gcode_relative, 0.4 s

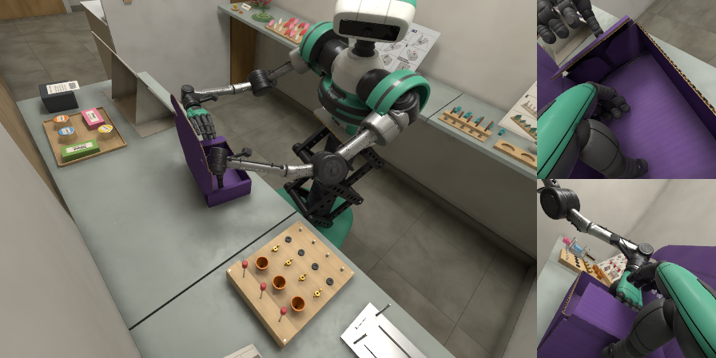R 558 -101 921, 1 73 -68, -1 68 73, 96, tips 15 -8 123, 21 104 124, 4 104 125, -12 105 122, -28 103 102. L 579 23 836, -7 0 -100, -5 100 0, 67, tips 14 -3 124, 21 -86 125, 5 -83 123, -13 -88 122, -27 -88 110. Base. Camera 779 671 1574, -37 -57 -73, -89 45 11

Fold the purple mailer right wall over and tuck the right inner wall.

T1 G91 G1 X-1.4 Y-3.5 Z-2.7 A0.4 B-2.4 C-0.8 S77.7
T1 M100 (thumb) -1.0 3.2 0.8
T1 M100 (index) -0.1 -17.6 1.1
T1 M100 (middle) 0.0 -14.6 0.0
T1 M100 (ring) 0.2 -14.0 -0.5
T1 M100 (little) 0.9 -28.4 6.6
T2 G91 G1 X0.0 Y0.0 Z0.0 A0.0 B0.0 C0.0 S65.1
